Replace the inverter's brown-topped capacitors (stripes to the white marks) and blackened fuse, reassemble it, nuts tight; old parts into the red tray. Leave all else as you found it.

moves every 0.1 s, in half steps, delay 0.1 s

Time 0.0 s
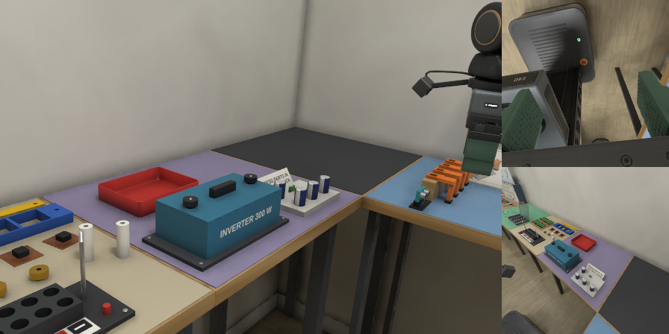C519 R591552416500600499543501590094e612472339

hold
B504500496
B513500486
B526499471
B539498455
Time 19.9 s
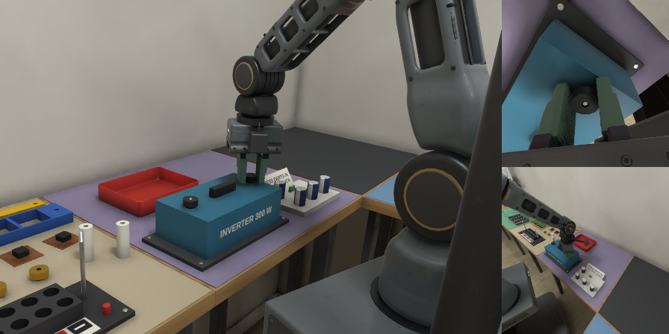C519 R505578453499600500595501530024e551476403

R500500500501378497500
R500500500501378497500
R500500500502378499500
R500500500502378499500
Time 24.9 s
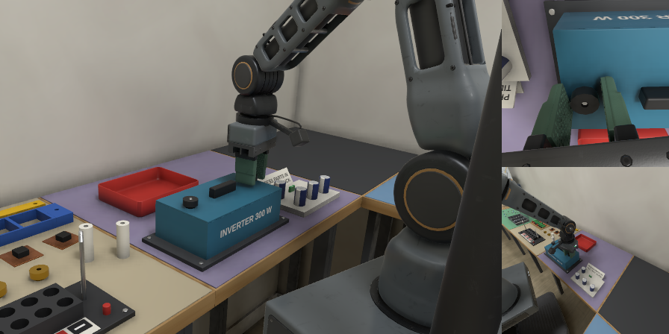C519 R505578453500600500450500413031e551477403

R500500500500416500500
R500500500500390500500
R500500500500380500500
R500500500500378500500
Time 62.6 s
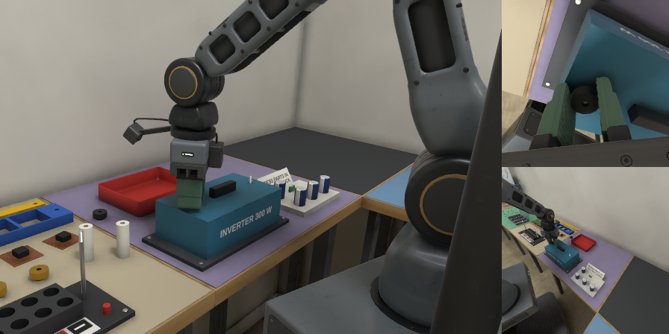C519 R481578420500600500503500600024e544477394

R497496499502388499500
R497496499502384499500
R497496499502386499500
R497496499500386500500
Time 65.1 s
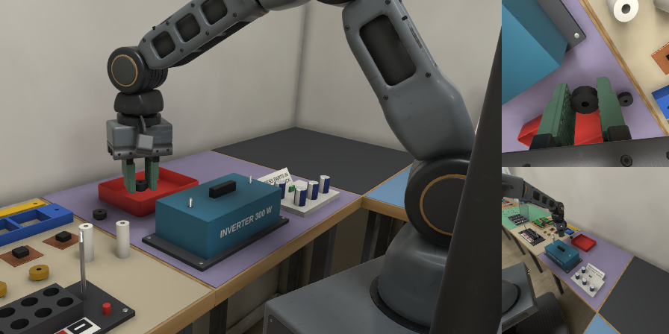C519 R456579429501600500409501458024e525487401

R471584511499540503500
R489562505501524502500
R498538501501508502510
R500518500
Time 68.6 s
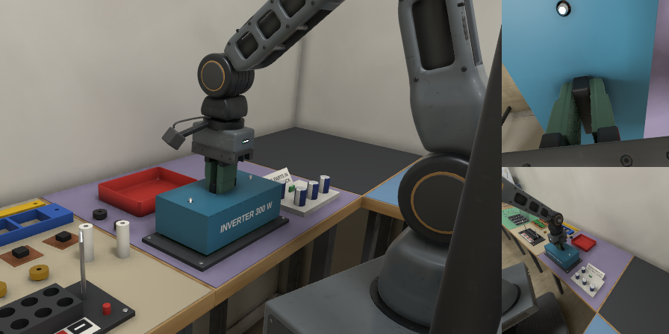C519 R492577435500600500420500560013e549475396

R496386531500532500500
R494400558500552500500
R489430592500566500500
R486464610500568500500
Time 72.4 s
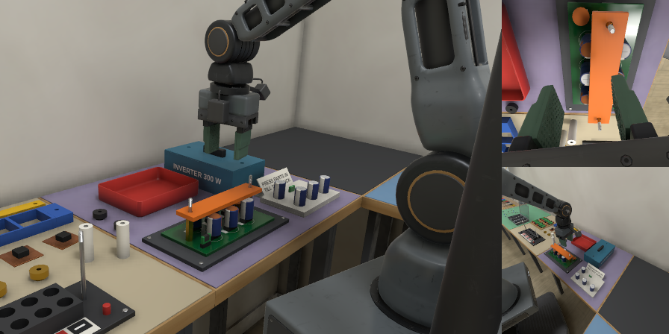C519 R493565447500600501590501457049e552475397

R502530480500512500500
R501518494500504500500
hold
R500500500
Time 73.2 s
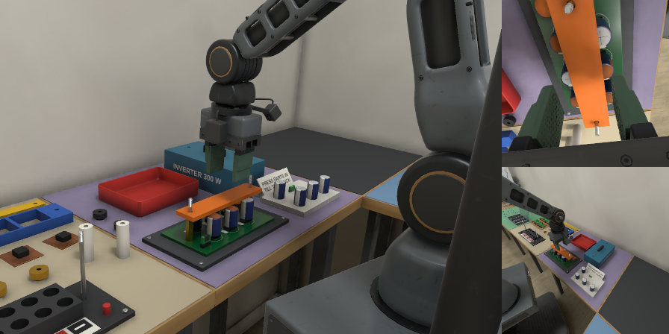C519 R495572439500600500580500440049e552475396

R501544502
R500552500
R500544500
R500528500
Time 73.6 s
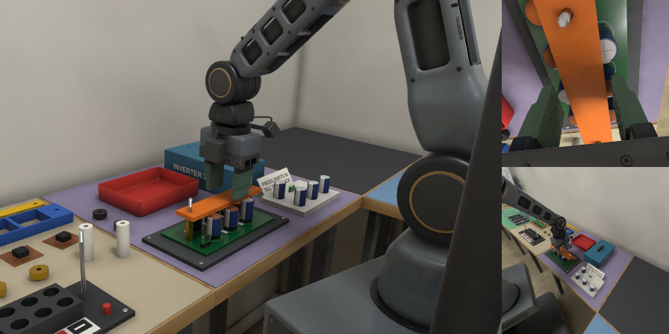C519 R495581439500600500580500440049e548476399

R500512500
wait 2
R500498500500500500460
R500500500500500500460
R500500500500500500460
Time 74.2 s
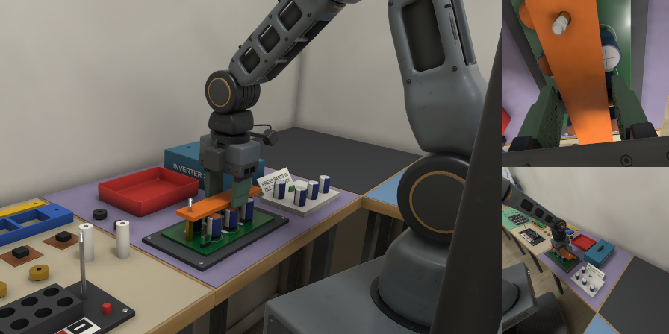C519 R495583439500600500580500440049e546477400

hold
R500500500500500500460
hold
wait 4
R500482500
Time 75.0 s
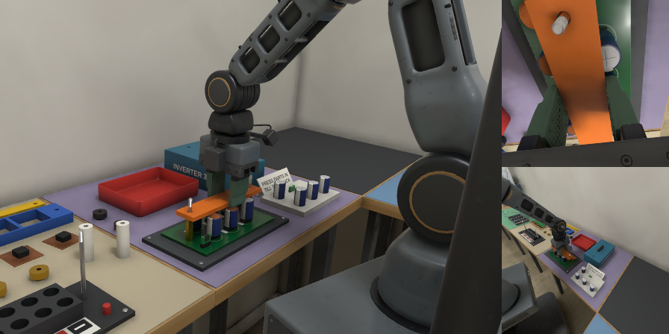C519 R495584439500600500580500440039e546477400

R501464502
R501444502
R503436508
R503448536499490498500
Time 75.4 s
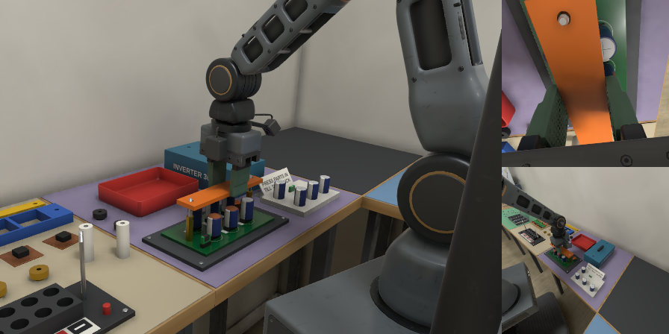C519 R495579439500600500580500440039e549476398

R506468570499478498500
R508486599499462498500
R510492614500448500500
R510496619500442500500
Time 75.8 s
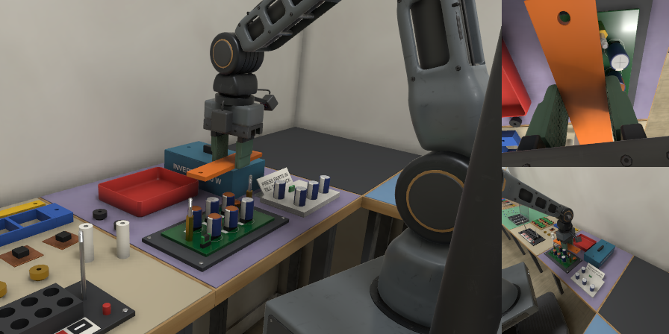C519 R495569449500600500586500449039e549476401

R510496619502440499500
R510496619502440499500
R509496620501440502500
R509500620501440502500
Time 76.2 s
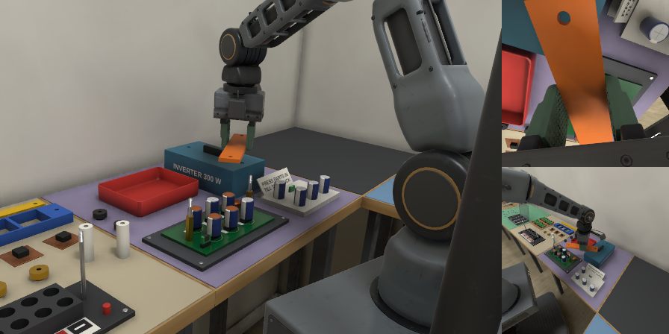C519 R498568476500600499600500494039e544483415

R510504619502442499500
R509512617502442499500
R509524617502440499500
R510540610500440500500
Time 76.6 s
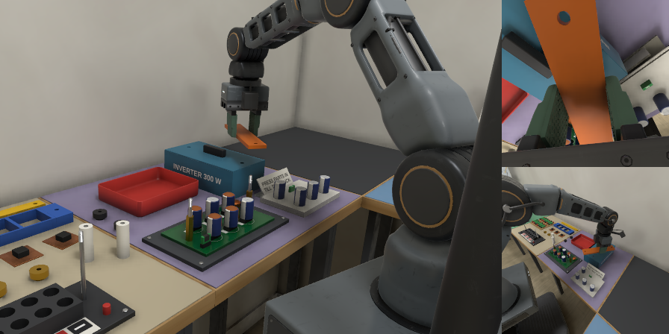C519 R499569501500600499593500536039e540495431

R507556602500442500500
R505578579501446502500
R502594556503454501500
R500592531502470499500
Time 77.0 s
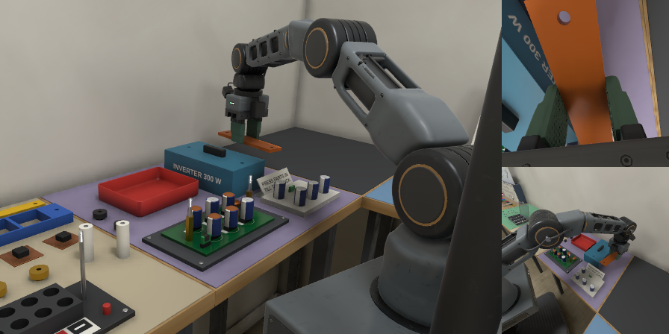C519 R501580522500600499570501571039e537516447

R497578511
R498554501
R497532499501500502510
R497516499
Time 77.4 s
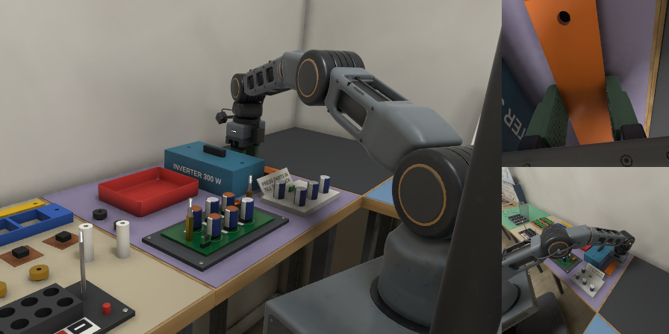C519 R501596526500600500560500580039e536527451

R500506500
hold
hold
hold
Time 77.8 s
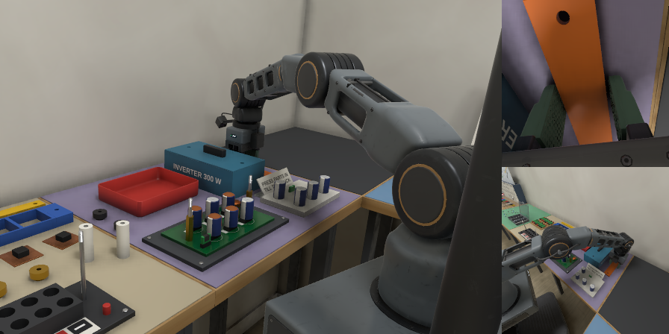C519 R501599526500600500560500580049e536527452

hold
hold
R500482500
R499460498
R499428491500506500500
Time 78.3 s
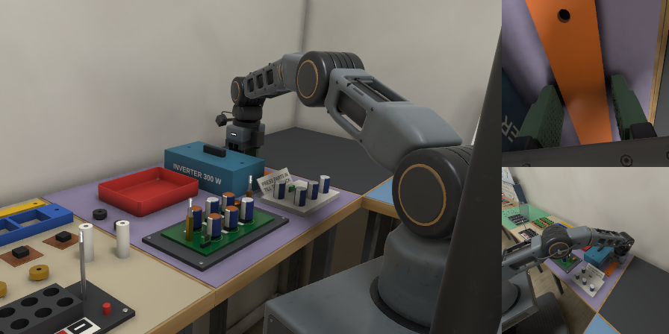C519 R501598526500600500560500580049e536527451

R496406479500516500485
R490400454500532500500
R486412429500546500500
R484432406500552500500
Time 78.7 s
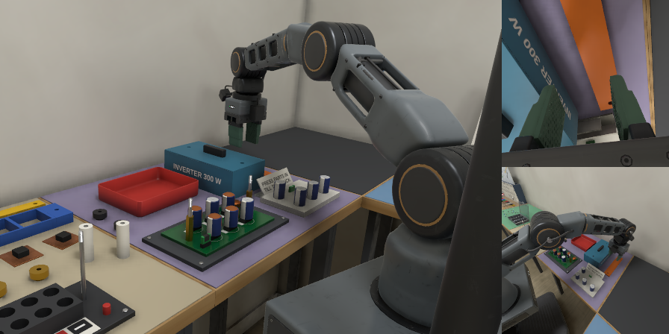C519 R500578519500600500573500569042e537515446

R483452393500554500500
R480470385500554500500
R477480380498556501500
R477488380498554501500
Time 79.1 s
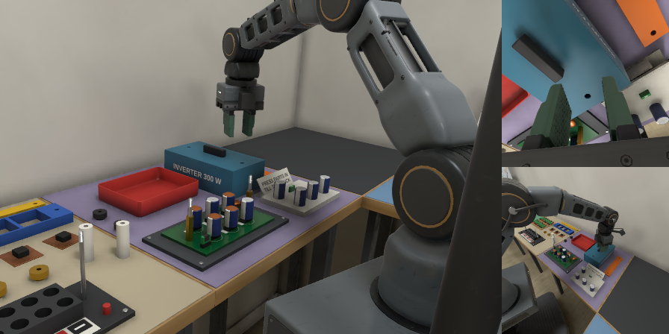C519 R496568497500600501593500536034e539494430

R477494380498554501500
R477500380497554499500
R477502380497554499500
R477502380500556500500
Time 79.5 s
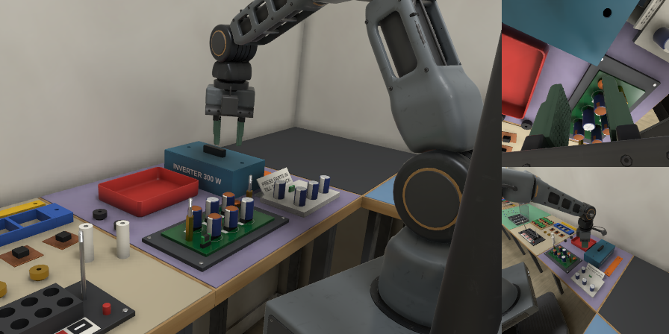C519 R492567472500600500600500497034e542483415

R479502379500556500500
R479502379498554501500
R478504382498552501500
R478510393498544501500
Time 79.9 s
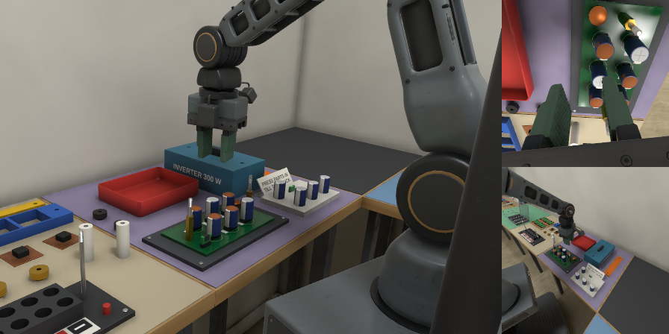C519 R488567446500600500591500459034e546477402

R480518408498534501500
R487524442500520500500
R494526471500508500500
R496518490
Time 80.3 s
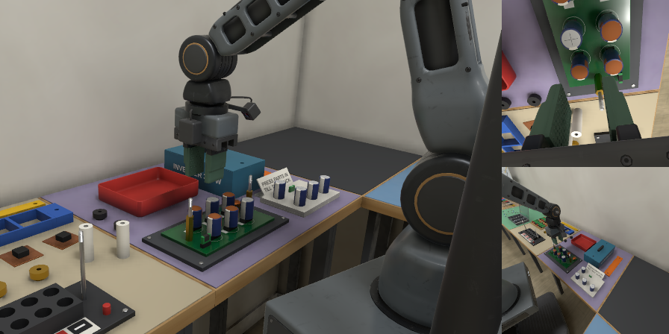C519 R485571430500600501580500440034e548476395

hold
hold
hold
R490514504
R484532505
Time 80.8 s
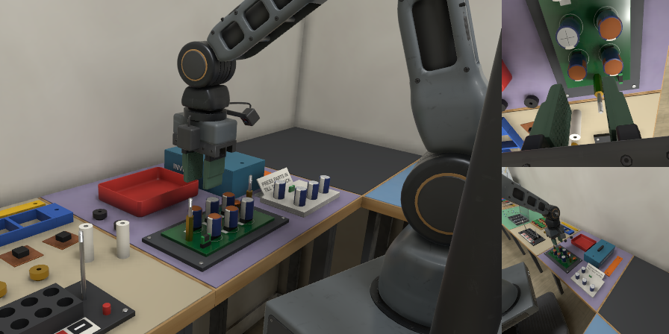C519 R485573430500600500580500440034e547476395

R484556505
R489568502
R496558500
R498536501
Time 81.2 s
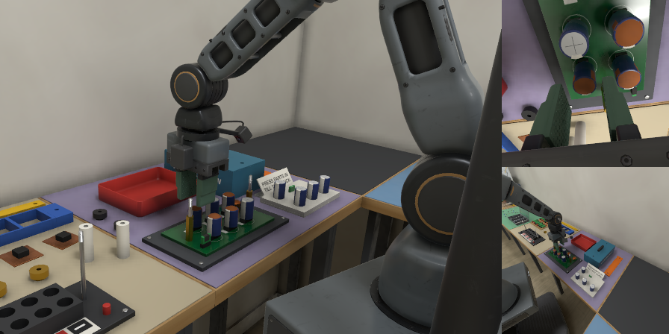C519 R482583430500600500580500440034e540479399

R500516500
hold
hold
R500500500498500501466
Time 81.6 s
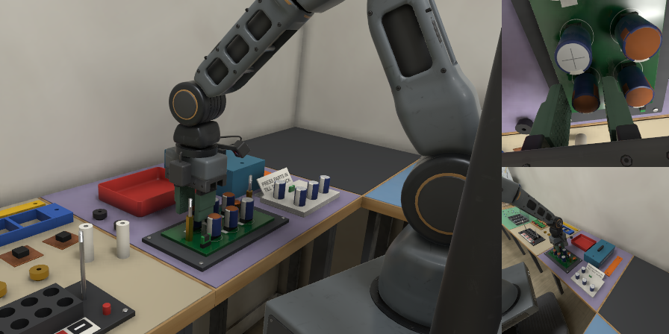C519 R482588430500600500580500440034e537481400

hold
hold
hold
hold
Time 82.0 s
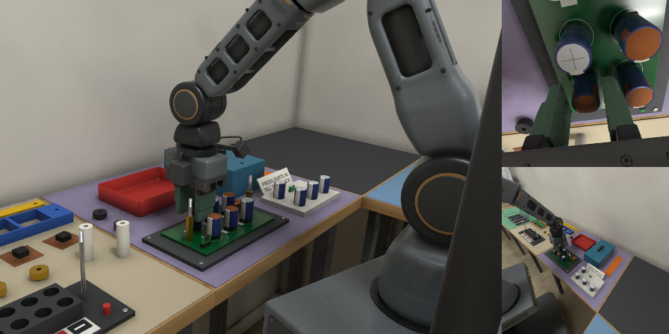C519 R482588430500600499580500440034e537481401

hold
hold
hold
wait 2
R500490500
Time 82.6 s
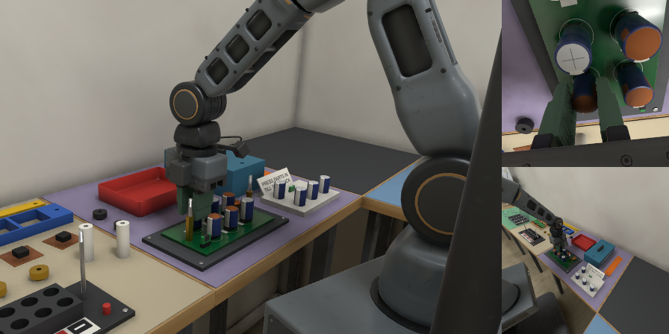C519 R482588430500600499580500440023e537481401

R501478502
R499464510
R494454525
R483466556
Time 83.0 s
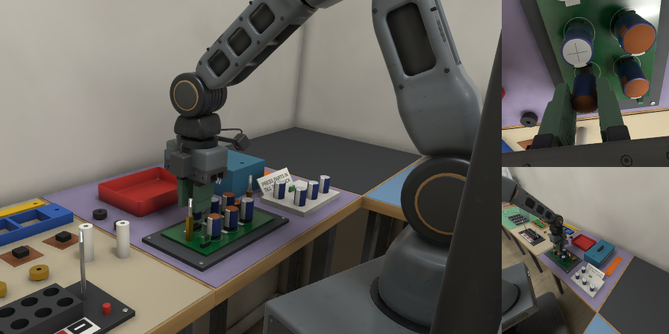C519 R481585431500600499580500440023e539480400

R472478584
R467484601
R465488609
R465490609502498499500
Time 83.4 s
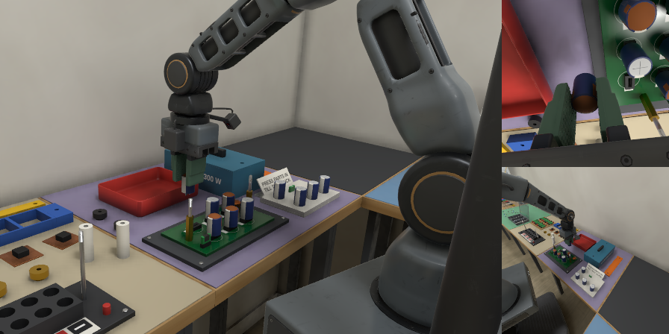C519 R475578449500600499580500440023e535483406

R465490607
R467492598
R473498585
R483506556
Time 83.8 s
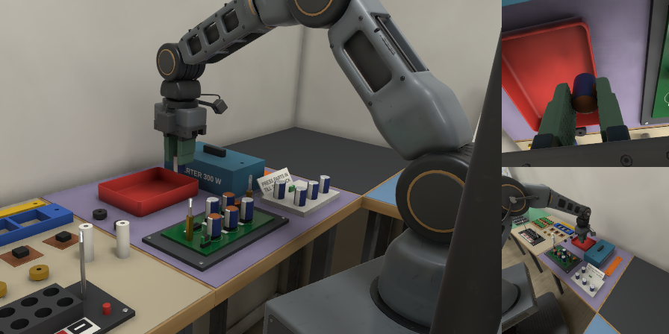C519 R468577471500600499581499441023e528493418

R490512530
R496510512
hold
hold
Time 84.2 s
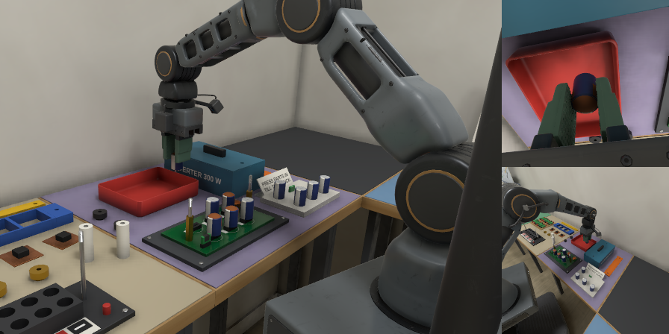C519 R466579477500600500581500441023e524499423

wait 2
R498514501
R498530504500498500500
R499546506
R500552504
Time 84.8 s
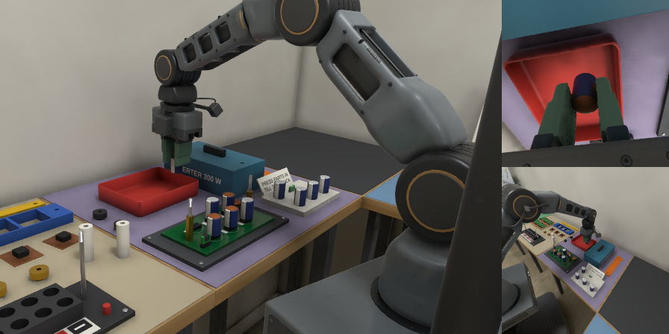C519 R466582477500600500581500441023e524500424

R499544503
R500528500500500500510
R500512500
hold
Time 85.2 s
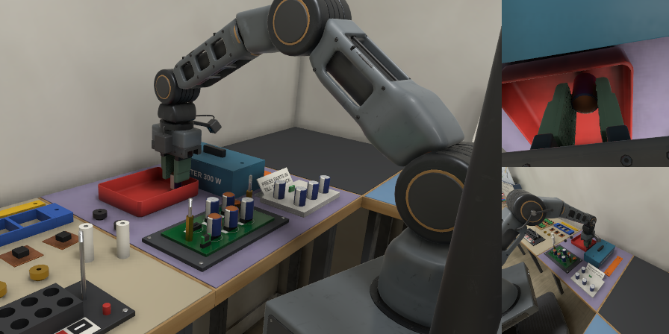C519 R465590478500600500581500442023e522504426

hold
hold
hold
hold
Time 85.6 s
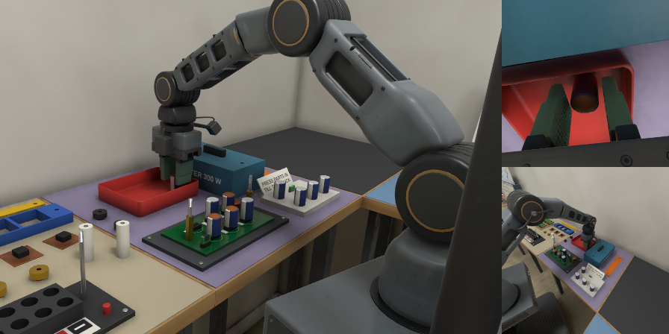C519 R466591478500600500581500442033e522504426

hold
R500482500
R503460498
R518432496
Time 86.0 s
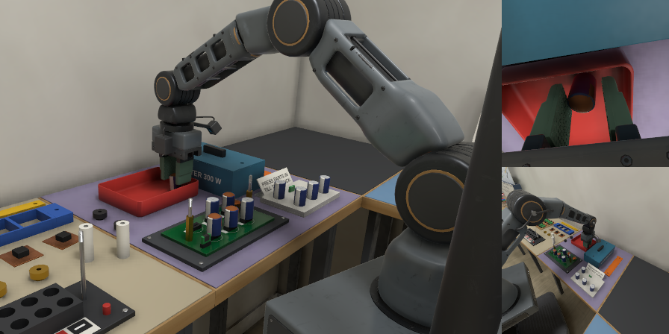C519 R466590478500600500581500442033e522503426

R541416493
R571428489
R600456482500502500500
R615486480
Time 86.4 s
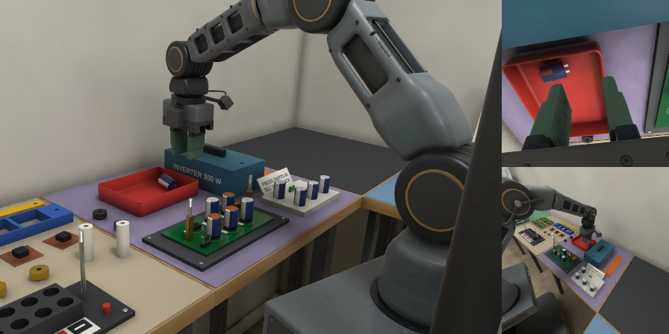C519 R471576477500600500581500442033e530493421

R620502481
R620514481
R622520480
R621524479499502498500
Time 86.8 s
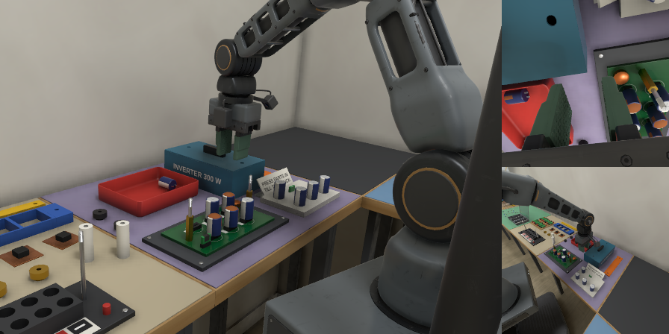C519 R498574473499600500581501441033e544482414

R617524479
R609522482
R596522485
R565522490
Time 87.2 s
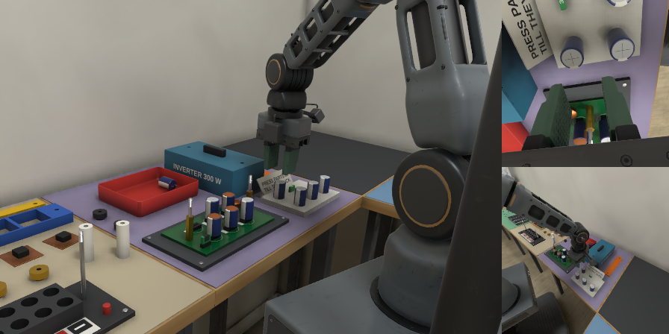C519 R520578469499600500580500440033e555477408

R535522495
R512514500
hold
hold
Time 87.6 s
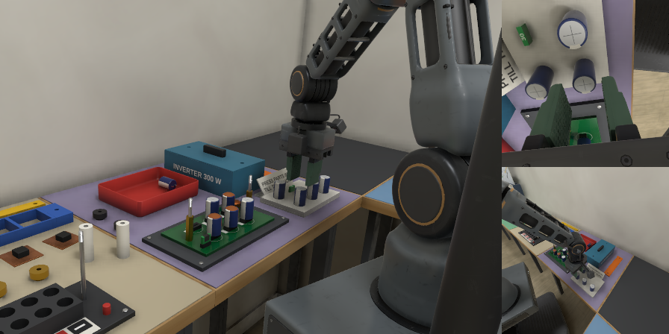C519 R532582467500600500580500440033e558477408

R500500500
R500502500
R500510500
R499522503
R499532503
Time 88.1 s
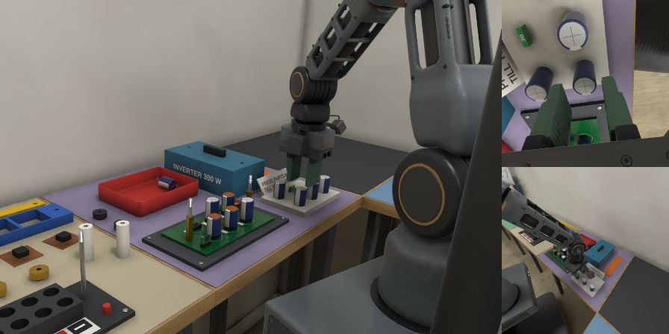C519 R532583467500600500580500440033e557477409

R499538503
R500530500
R500520500
hold
